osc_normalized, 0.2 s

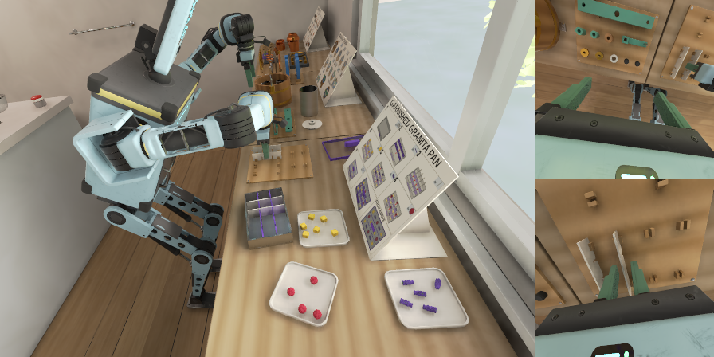R 438 45 40, -1 1 -100, 3 -100 -1, 22. L 391 301 257, 1 0 -100, 0 -100 0, 110. Base. Camera 565 -932 659, -11 79 -60, 99 4 -13

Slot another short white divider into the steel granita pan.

[-0.001, 0.005, -0.049, 0.000, 0.000, 0.000, 0.59, 0.000, 0.000, 0.000, 0.000, 0.000, 0.000, -1.00, 0.000, 0.000, 0.000]
